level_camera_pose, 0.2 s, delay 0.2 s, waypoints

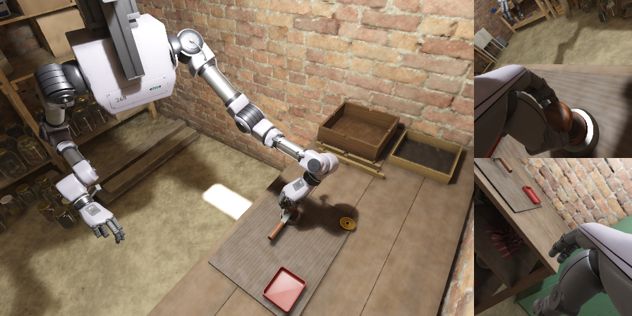R -507 842 569, 13 93 -33, 85 -28 -44, 68, tips 15 5 125, 24 89 126, 5 88 125, -11 40 66, -27 37 60. L 147 885 713, 0 100 0, 98 0 20, 42, tips 15 -19 124, 23 -76 125, 5 -76 125, -12 -42 56, -28 -39 52. Base. Camera 982, -5 66 75, 100 8 0
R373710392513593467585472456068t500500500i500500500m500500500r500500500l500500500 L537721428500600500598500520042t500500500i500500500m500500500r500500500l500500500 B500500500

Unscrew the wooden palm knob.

R373710392513593467585472456069r500500499 L537722428500600500549499587027t503469491i499518496m500516495r500501500
